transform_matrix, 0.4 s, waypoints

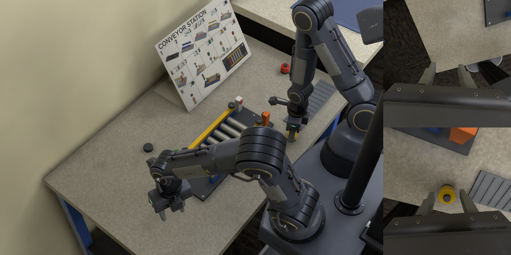R 292 -218 33, 0 0 -100, 40 -92 0, 54. L 336 377 216, 0 0 -100, -36 -93 0, 48. Base. Camera -191 850 1447, 43 -47 -77, -76 -65 -3
right matrix: 0.915 0.403 -0.005 0.292 0.403 -0.915 -0.003 -0.218 -0.006 0.001 -1.000 0.033; gripper: 0.054
left matrix: 0.933 -0.361 0.004 0.336 -0.361 -0.933 0.003 0.377 0.003 -0.004 -1.000 0.216; gripper: 0.048
base: 0.000 0.000 0.000

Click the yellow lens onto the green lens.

right matrix: 0.915 0.404 -0.004 0.292 0.404 -0.915 0.004 -0.217 -0.002 -0.006 -1.000 0.019
left matrix: 0.933 -0.361 0.005 0.336 -0.361 -0.933 0.003 0.377 0.003 -0.005 -1.000 0.216
